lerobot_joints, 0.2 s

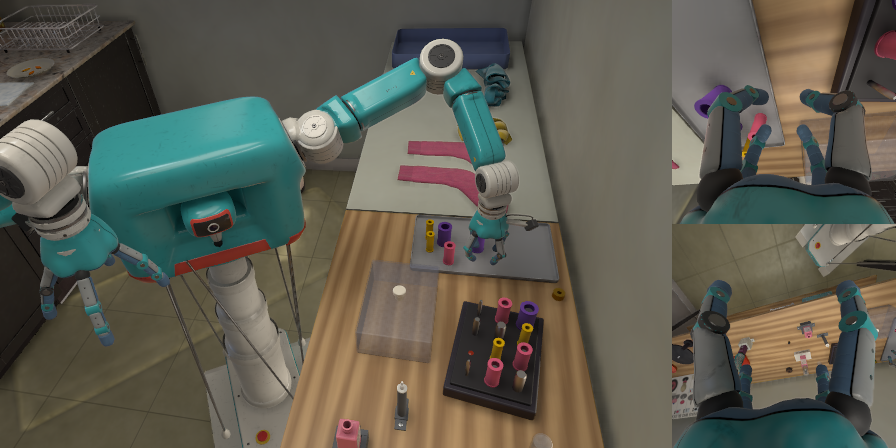R joints 119 42 -70 65 115 -115 -34, 468 -135 485, 0 0 -100, 0 100 0, 126, tips 0 -73 123, 72 0 123, 0 72 123, -72 0 123. L joints 64 115 -93 110 -78 59 11, 283 588 116, -1 1 -100, 99 11 -1, 49, tips 0 32 123, 31 0 123, 0 -31 123, -31 0 123. Torso joints 453. Base. Camera 989 54 969, -73 19 -66, 31 95 -8
{"right_j1.pos": 118.5, "right_j2.pos": 42.2, "right_j3.pos": -69.6, "right_j4.pos": 64.8, "right_j5.pos": 114.6, "right_j6.pos": -114.9, "right_j7.pos": -34.5, "right_grip.pos": 100, "right_thumb_x.pos": 0.0, "right_thumb_y.pos": -72.6, "right_thumb_z.pos": 123.2, "right_index_x.pos": 72.4, "right_index_y.pos": 0.0, "right_index_z.pos": 123.3, "right_middle_x.pos": 0.0, "right_middle_y.pos": 72.4, "right_middle_z.pos": 123.3, "right_ring_x.pos": -72.4, "right_ring_y.pos": 0.0, "right_ring_z.pos": 123.3, "left_j1.pos": 64.3, "left_j2.pos": 114.5, "left_j3.pos": -93.0, "left_j4.pos": 109.6, "left_j5.pos": -78.0, "left_j6.pos": 58.5, "left_j7.pos": 10.8, "left_grip.pos": 39, "left_thumb_x.pos": 0.0, "left_thumb_y.pos": 31.6, "left_thumb_z.pos": 122.8, "left_index_x.pos": 30.9, "left_index_y.pos": 0.0, "left_index_z.pos": 123.2, "left_middle_x.pos": 0.0, "left_middle_y.pos": -31.1, "left_middle_z.pos": 123.2, "left_ring_x.pos": -31.5, "left_ring_y.pos": 0.0, "left_ring_z.pos": 123.1, "t1.pos": 452.7, "forward.pos": 0.0, "left.pos": 0.0, "turn_left.pos": 0.0}

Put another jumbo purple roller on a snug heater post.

{"right_j1.pos": 118.5, "right_j2.pos": 42.2, "right_j3.pos": -69.6, "right_j4.pos": 64.8, "right_j5.pos": 114.6, "right_j6.pos": -114.9, "right_j7.pos": -34.5, "right_grip.pos": 100, "right_thumb_x.pos": 0.0, "right_thumb_y.pos": -72.5, "right_thumb_z.pos": 123.2, "right_index_x.pos": 72.3, "right_index_y.pos": 0.0, "right_index_z.pos": 123.3, "right_middle_x.pos": 0.0, "right_middle_y.pos": 72.3, "right_middle_z.pos": 123.3, "right_ring_x.pos": -72.3, "right_ring_y.pos": 0.0, "right_ring_z.pos": 123.3, "left_j1.pos": 60.4, "left_j2.pos": 120.4, "left_j3.pos": -96.3, "left_j4.pos": 111.0, "left_j5.pos": -76.3, "left_j6.pos": 53.1, "left_j7.pos": 3.6, "left_grip.pos": 39, "left_thumb_x.pos": 0.0, "left_thumb_y.pos": 30.9, "left_thumb_z.pos": 122.9, "left_index_x.pos": 31.3, "left_index_y.pos": 0.0, "left_index_z.pos": 123.3, "left_middle_x.pos": 0.0, "left_middle_y.pos": -31.4, "left_middle_z.pos": 123.3, "left_ring_x.pos": -31.1, "left_ring_y.pos": 0.0, "left_ring_z.pos": 123.4, "t1.pos": 452.7, "forward.pos": -0.1, "left.pos": 0.0, "turn_left.pos": 0.0}
